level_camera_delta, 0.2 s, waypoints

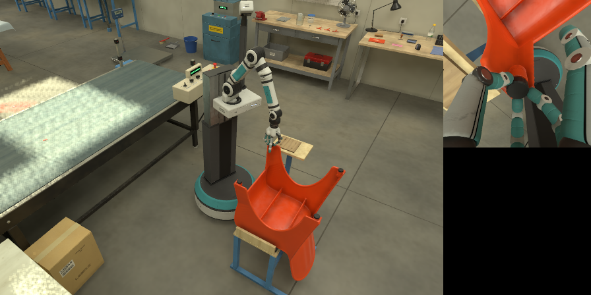R 364 1352 1753, 0 100 0, -83 0 56, 28, tips 0 -23 146, 89 -29 145, 14 18 146, -12 18 146, -95 -31 143. Base. Camera 1840, 0 62 78, 100 0 0

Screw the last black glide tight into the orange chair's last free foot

R499499500500499500486t500508496i500500500m495495497r503492496l497499498 B500499500
